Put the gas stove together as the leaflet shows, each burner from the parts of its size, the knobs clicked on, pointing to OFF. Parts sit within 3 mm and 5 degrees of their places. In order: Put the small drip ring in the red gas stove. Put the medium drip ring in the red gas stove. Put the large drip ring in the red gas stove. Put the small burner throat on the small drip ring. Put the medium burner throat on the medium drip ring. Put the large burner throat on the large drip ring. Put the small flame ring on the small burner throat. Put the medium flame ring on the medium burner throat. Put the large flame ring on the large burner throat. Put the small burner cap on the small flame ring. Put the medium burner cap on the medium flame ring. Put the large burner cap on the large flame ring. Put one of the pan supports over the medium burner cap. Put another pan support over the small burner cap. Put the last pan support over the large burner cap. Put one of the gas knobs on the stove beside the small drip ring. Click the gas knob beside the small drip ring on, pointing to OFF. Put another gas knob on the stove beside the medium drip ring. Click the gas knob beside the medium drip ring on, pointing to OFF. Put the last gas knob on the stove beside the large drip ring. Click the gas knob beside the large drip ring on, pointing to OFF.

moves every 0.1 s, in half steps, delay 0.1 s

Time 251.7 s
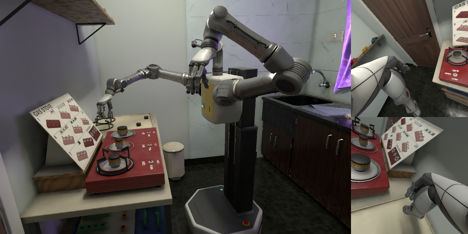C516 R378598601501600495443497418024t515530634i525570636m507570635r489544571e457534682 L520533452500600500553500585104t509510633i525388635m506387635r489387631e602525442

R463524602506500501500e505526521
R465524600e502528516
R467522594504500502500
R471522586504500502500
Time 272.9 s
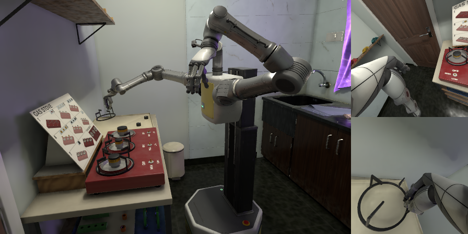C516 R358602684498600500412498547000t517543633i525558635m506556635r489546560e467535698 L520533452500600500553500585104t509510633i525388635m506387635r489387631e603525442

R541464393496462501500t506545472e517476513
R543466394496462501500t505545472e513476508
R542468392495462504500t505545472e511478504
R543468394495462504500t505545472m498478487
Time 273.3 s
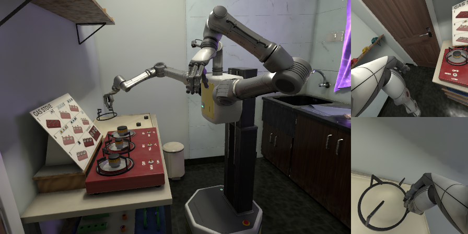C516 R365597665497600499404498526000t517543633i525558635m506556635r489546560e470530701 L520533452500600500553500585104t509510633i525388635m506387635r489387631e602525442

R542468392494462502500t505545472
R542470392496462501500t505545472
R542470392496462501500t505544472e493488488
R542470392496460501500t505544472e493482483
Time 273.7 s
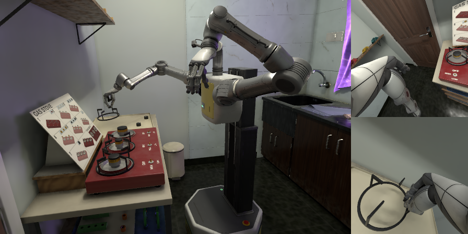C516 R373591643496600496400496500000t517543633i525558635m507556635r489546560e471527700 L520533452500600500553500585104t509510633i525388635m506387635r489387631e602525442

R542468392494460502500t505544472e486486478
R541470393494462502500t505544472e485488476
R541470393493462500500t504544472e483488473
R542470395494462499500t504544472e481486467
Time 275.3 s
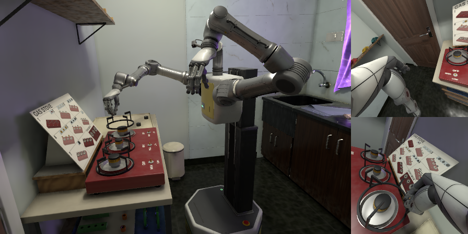C516 R403587561505599486443492418000t517543633i525558635m507556635r489546560e453527669 L520533452500600500553500585104t509510633i525388635m506387635r489387631e602525442

R505534496t503544472
R503520500t503544472
R502510503t503544472e497502492
R502502503499500498500t503544472
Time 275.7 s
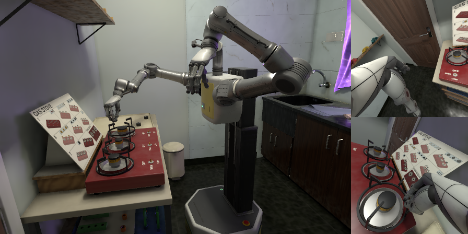C516 R404594560505599486444491418000t517543633i526558635m507556635r489546560e452531668 L520533452500600500553500585104t509510633i525388635m506387635r489387631e602525442

Rt503544472
Rt503544472
Rt503544472
Rt503544472
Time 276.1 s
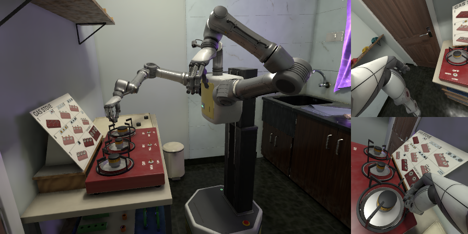C516 R404594560506599486444491418000t517543633i526558635m507556635r489546560e452530668 L520533452500600500553500585104t509510633i525388635m506387635r489387631e602525442

Rt502544472
R504496505t502544472
Rt502544472
Rt502544472
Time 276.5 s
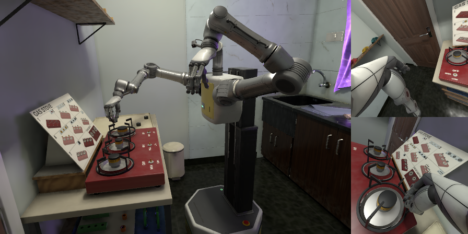C516 R404594560506599486444491418000t517543633i526558635m507556635r489546560e452530668 L520533452500600500553500585104t509510633i525388635m506387635r489387631e602525442

R502498503t502544472
Rt502544472m498479488
Rt502544472
R502498503498498501500t502544473
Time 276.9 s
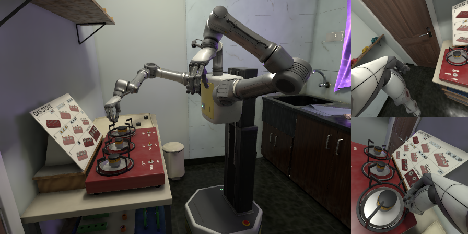C516 R404594560506599486444491418000t517543633i526558635m507556635r489546560e452530668 L520533452500600500553500585104t509510633i525388635m506387635r489387631e602525442

R504504502498496501500t502544472
R504508502498494501500t502544473m498479487
R504508502497492502500t502544473
R504508502t502544473
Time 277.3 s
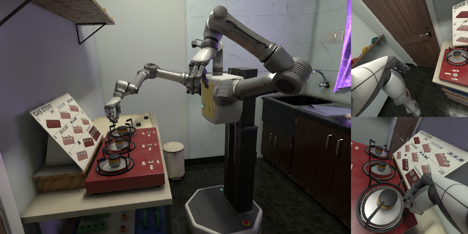C516 R404596560505599485447490416000t517543633i526558635m507556635r489546560e452532668 L520533452500600500553500585104t509510633i525388635m506387635r489387631e602525442

R504508502t502544473
R504508502t501544473
R502508503t501544473
R502506503t501544473
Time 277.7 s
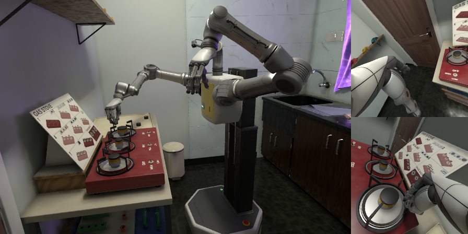C516 R404598560504599485448489415000t517543633i526558635m507556635r489546560e451533669 L520533452500600500553500585104t509510633i525388635m506387635r489387631e602525442

R501506502t501544473
R501504502t501544473
R502504503t501544473
Rt501544473m498480488
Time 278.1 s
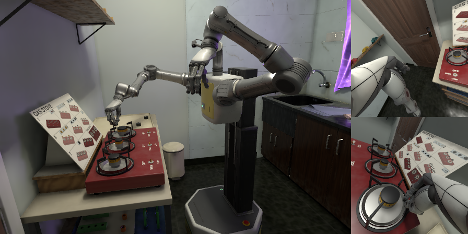C516 R404599560504599484448489415000t517543633i526558635m507556635r489546560e451534669 L520533452500600500553500585104t509510633i525388635m506387635r489387631e602525442

Rt501544473
Rt501544473
Rt501544473
Rt501544473
R501504502500498500500t499524490i497486494m499489495
Rt500501500i500499500m500499500
R502502503t500499500i500501500m500501500
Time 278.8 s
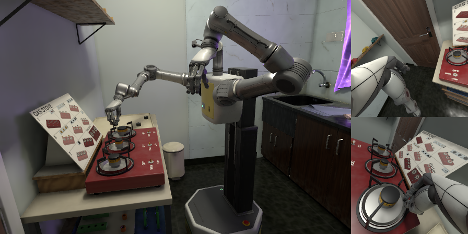C516 R404599560504599485449489415000t517542634i526558636m507556635r489546560e451534669 L520533452500600500553500585104t509510633i525388635m506387635r489387631e602525442

R502502503
R502500503t500500499i499501499m500500499
Rt500500499m500501499
Rt499496500i500505500m500505500r500500501
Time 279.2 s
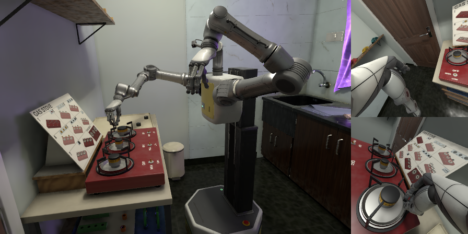C516 R404600560504599485449489415003t517540633i525560635m507558635r489546560e451534669 L520533452500600500553500585104t509510633i525388635m506387635r489387631e602525442

Rt499492500i500508500m500511500r500498505
R501496502t498490500i500510500m500512500r500497507
Rt499494501m500508500r500497507
Ri500503500r500499506
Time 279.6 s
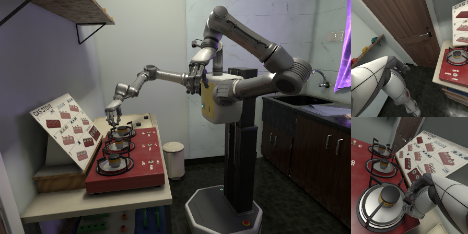C516 R404599560504599485449489415023t515531634i525570635m507570635r489543567e451534669 L520533452500600500553500585104t509510633i525388635m506387635r489387631e602525442

Rr500500504
R502494503t500499500i500502500m500502500
R504476502t499495500i500505500m500505500r500500502
R503456508t499492500i500509500m500508500r500500501
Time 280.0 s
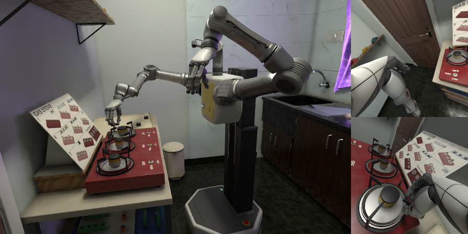C516 R404598560504599484449489415027t515529634i525573635m507573635r489543571e451533669 L520533452500600500553500585104t509510633i525388635m506387635r489387631e602525442

R501448532t499492500m500508500
R498452561500496500500
R496470590503490500500e528484559
R495492608503484500500e530500567
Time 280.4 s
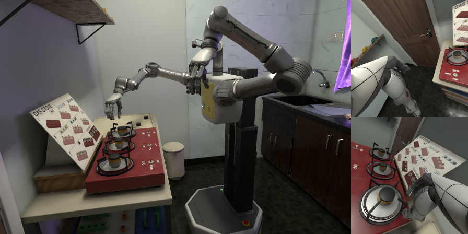C516 R404589571504599485451489413042t514521634i525580635m507580635r489543571e456529677 L520533452500600500553500585104t509510633i525388635m506387635r489387631e602525442

R494508614503482500500e530514567
R495518615504480499500e529522563
R496522612506480501500e527526557
R497522611506480501500e528528554
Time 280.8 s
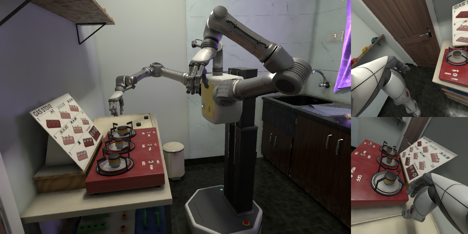C516 R403592593505599488463491407043t514521634i525580635m507581635r489543571e462532691 L520533452500600500553500585104t509510633i525388635m506387635r489387631e602525442

R501524613504478502500e531524552
R506526612504478502500
R509526613506480501500
R512528611506480501500
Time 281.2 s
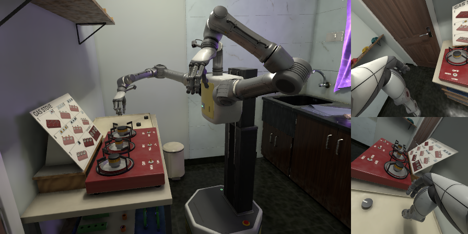C516 R403597616504600492477493403043t514521634i525580635m507581635r489543571e469536702 L520533452500600500553500585104t509510633i525388635m506387635r489387631e602525442

R518528609503480500500
R523526609503480500500e532510536
R529526610506480501500e536504536
R532526608506480501500e538504534
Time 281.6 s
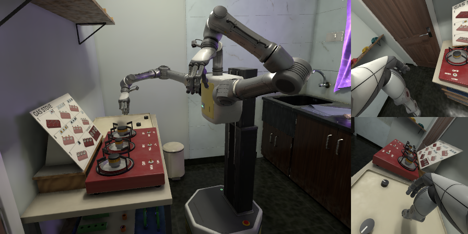C516 R407602638504600494491495401043t514521634i525580635m507581635r489543571e477538711 L520533452500600500553500585104t509510633i525388635m506387635r489387631e602525442

R537526607504480502500e540504535
R540524605504478502500e541500532
R546526603504478502500
R549528600504480502500
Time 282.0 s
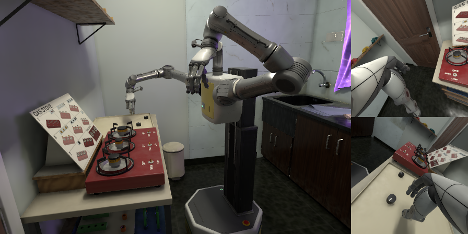C516 R415608659502600497506497400043t514521634i525580635m507581635r489543571e487538718 L520533452500600500553500585104t509510633i525388635m506387635r489387631e602525442

R549528600504480502500
R550528598504480502500
R546526593504482502500
R542526584503486500500
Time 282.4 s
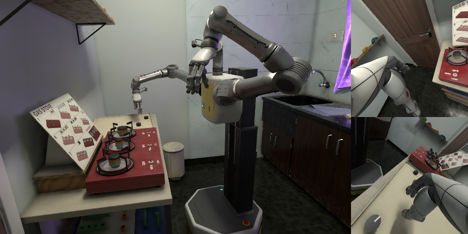C516 R425614681500600499521499402043t514521634i525580635m507581635r489543571e496538724 L520533452500600500553500585104t509510633i525388635m506387635r489387631e602525442

R537526570503490500500
R529524556
R521522539
R513520525
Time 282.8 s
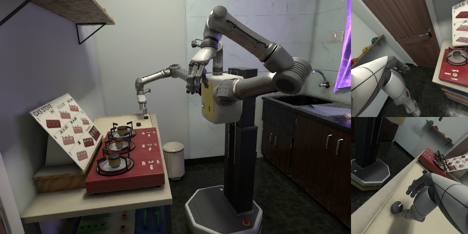C516 R430619691500600500524500403043t514521634i525580635m507581635r489543571e500538726 L520533453500600500553500585104t509510633i525388635m506387635r489387631e602525442

R507514512
R504508505
hold
hold
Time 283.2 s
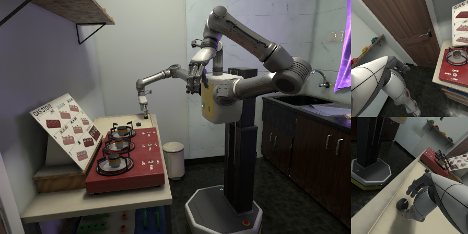C516 R431621693500600500524500403043t514521634i525580635m507581635r489543571e500538726 L520533452500600500553500585104t509510633i525388635m506387635r489387631e602525442

hold
hold
R502498499
R502498496
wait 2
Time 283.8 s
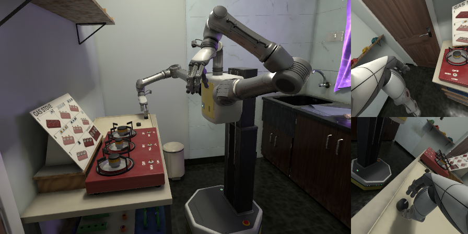C516 R431621692500600500524500403043t514521634i525580635m507581635r489543571e500538726 L520533452500600500553500585104t509510633i525388635m506387635r489387631e602525442

hold
R502514499
R502530496
R502536496e484512495
R502530499e486508495
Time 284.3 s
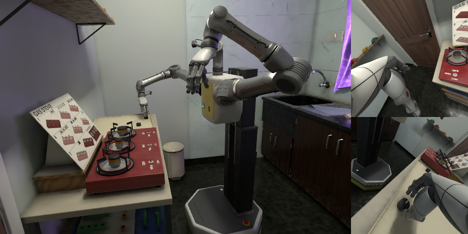C516 R431625692500600500524500403043t514521634i525580635m507581635r489543571e499540726 L520533452500600500553500585104t509510633i525388635m506387635r489387631e602525442

R503516500
hold
hold
hold
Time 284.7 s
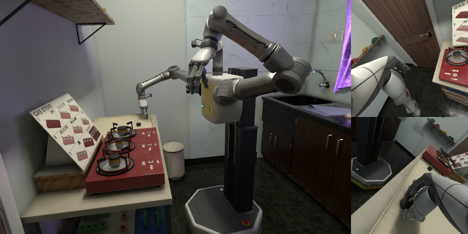C516 R431628692500600500524500403043t514521634i525580635m507581635r489543571e498540725 L520533452500600500553500585104t509510633i525388635m506387635r489387631e602525442

Rt501504500i500499500m500499500
Rt501507500i500496500m500495500
hold
Rt501505500i500496500m500495500
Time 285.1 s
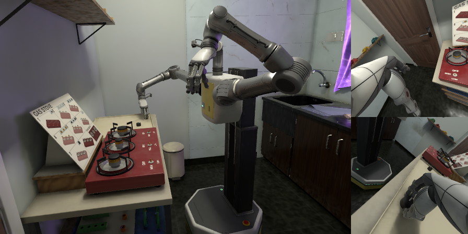C516 R431628692500600500524500403034t515527634i525577635m507577635r489543571e498540725 L520533452500600500553500585104t509510633i525388635m506387635r489387631e602525442

Rt501504500i500496500m500495500
Rt500499500i500500501m500495500
Rt500502499i500499500m499500500
Rt501508498i500498499m500499499r500500499
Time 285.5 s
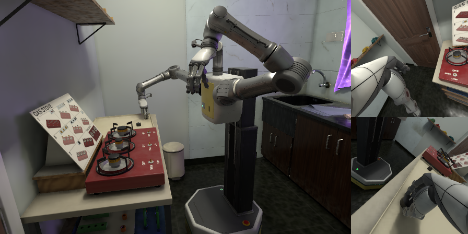C516 R431628692500600500524500403032t515526634i526576636m507574636r489543571e498540725 L520533452500600500553500585104t509510633i525388635m506387635r489387631e602525442

Rt501511498i500496499m500499499r500500497
Rt500507499i500497499
R502494499t500506499i499496499m500497499r500500497
R502476499t500506499i499495499m500496499r500500497
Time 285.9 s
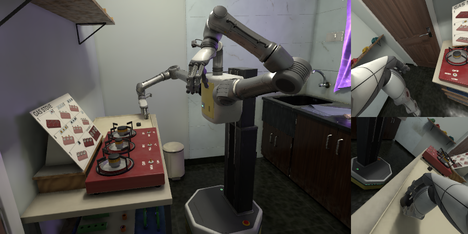C516 R431628692500600500524500403030t515529634i526575635m507575635r489543568e498540725 L520533452500600500553500585104t509510633i525388635m506387635r489387631e602525442

R501454494t500507498r500500497
R500436470500502500500t500508498r500500497
R501432440500504500500t500509498r500501497
R500440413500510500500t500509498m500496499r500501497
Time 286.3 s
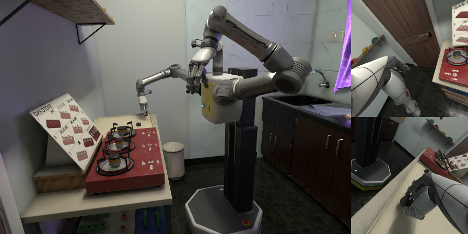C516 R431616684500600500522500402029t515529634i526575635m507574635r489544564e500536726 L520533453500600500553500585104t509510633i525388635m506387635r489387631e602525442

R499452397500516500500t500509498i499495499r500501497
R499462387499520498500t500510498r500501498
R497468385497522500500t500511498i499494499m500495499r500501498
R499472384498524501500t500511498r500501499e478492487
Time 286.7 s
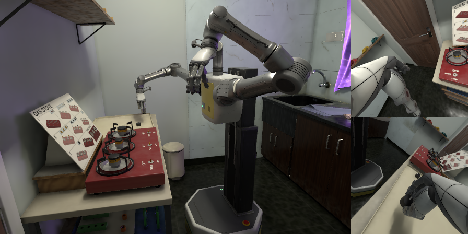C516 R430609664500600501510501401029t515529634i525575635m507574635r489545561e499535725 L520533452500600500553500585104t509510633i525388635m506387635r489387631e602525442

R499474384498524501500t500511497m500495498r500502499
R501476383498524501500t500511497
R501478383498524501500t500511497
R502478382498524501500t500511498
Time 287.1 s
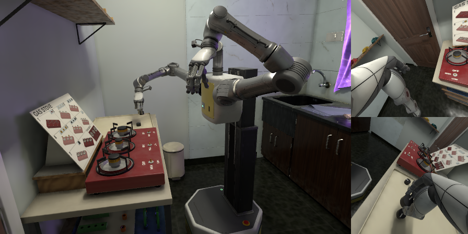C516 R430604640500600501493501400029t515529634i525575635m507574635r489547560e492534721 L520533452500600500553500585104t509510633i525388635m506387635r489387631e602525442

R503478383498526501500t500511498
R506478384497526502500t500511498e447500462
R511478383497524502500t500511497e442500455
R513478383498524501500t500511497e438502449
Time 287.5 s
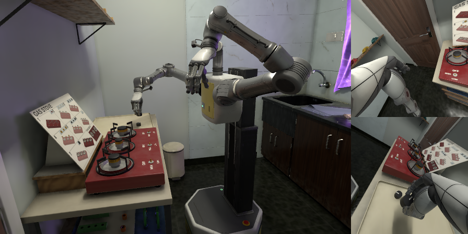C516 R431599614500600501474501403029t515529634i525575635m507574635r489547560e482534714 L520533452500600500553500585104t509510633i525388635m506387635r489387631e602525442

R515480382498524501500t500511497e434510444
R518480383498524501500t500511498e430510432
R522480385498526501500t500511498
R525478385498526501500t500511498
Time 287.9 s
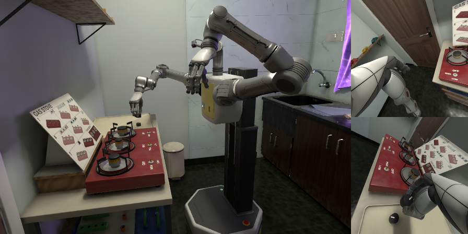C516 R434596593501600501459501409029t515529634i525575635m507574635r489547560e468536700 L520533452500600500553500585104t509510633i525388635m506387635r489387631e602525442

R527478385498524501500t500511497
R529478387498524501500t500511497
R533480389498524501500t500511497
R535478390498524501500t500511497e448498382
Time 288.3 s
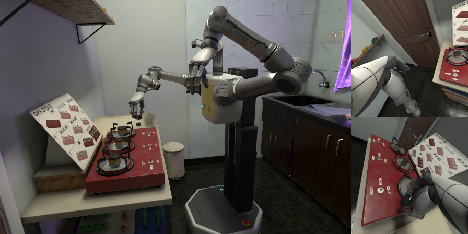C516 R440591566500600500442501418029t515529634i525575635m507574635r489547560e455538680 L520533452500600500553500585104t509510633i525388635m506387635r489387631e602525442

R538478393498524501500t500511497e458490375
R539478392498524501500t500511497e466488369
R542482392498524501500t500511498e475490365
R542486392498524501500t500511498e485486362
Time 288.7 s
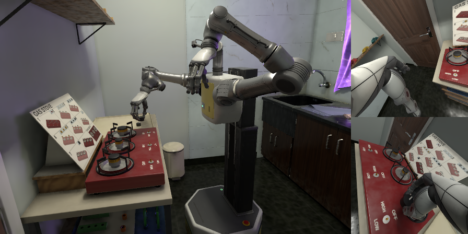C516 R447588546500600500431500428029t515529634i525575635m507574635r489547560e447535653 L520533452500600500553500585104t509510633i525388635m506387635r489387631e602525442

R543492394498524501500t500511498
R541500393498524501500t500511497
R540512396498522501500t500511497
R537528406498518501500t499511497e519512377
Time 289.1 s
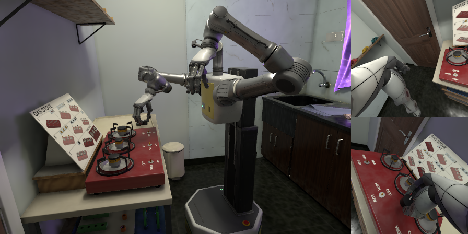C516 R456589521500600500419500442029t515529634i525575635m507574635r489547560e448534625 L520533452500600500553500585104t509510633i525388635m506387635r489387631e602525442

R532542419498514501500t499511497
R523552443498510501500t499511497
R513556468498506501500t499511497
R506550488t499511498
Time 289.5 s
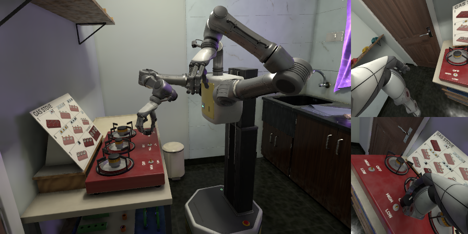C516 R460598510500600500415500447029t515529634i525575635m507574635r489547560e451540609 L520533452500600500553500585104t509510633i525388635m506387635r489387631e602525442

R503538498t499511498
R504524502500500500500t499511498
R501512502t499511497
R501504502t499511497
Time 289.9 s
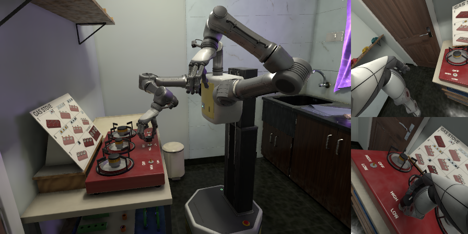C516 R461604510500600500415500448029t515529634i525575635m507573635r489547560e451544607 L520533452500600500553500585104t509510633i525388635m506387635r489387631e602525442

Rt499511497
Rt499511497
Rt499511497
Rt499511497
Rt499511497
R501498504t499511497
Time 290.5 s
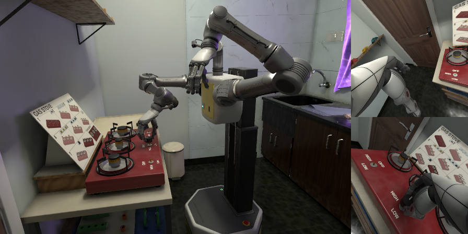C516 R461605510500600500415500448029t515529634i525575635m507573635r489547560e451544607 L520533452500600500553500585104t509510633i525388635m506387635r489387631e602525442

Rt499511498
Rt499511498
Rt499511498
R502496503t499511497
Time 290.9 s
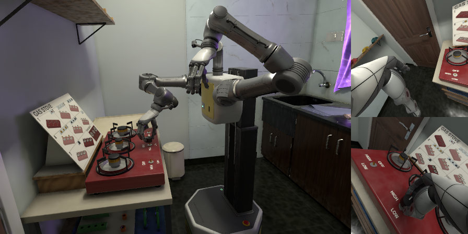C516 R460605510500600500415500448029t515529634i525575635m507573635r489547560e451544608 L520533452500600500553500585104t509510633i525388635m506387635r489387631e602525442

Rt499511497
R505498506498500504500t499511497
R508500511494498509500t499511497
R509502513491498514500t499511497
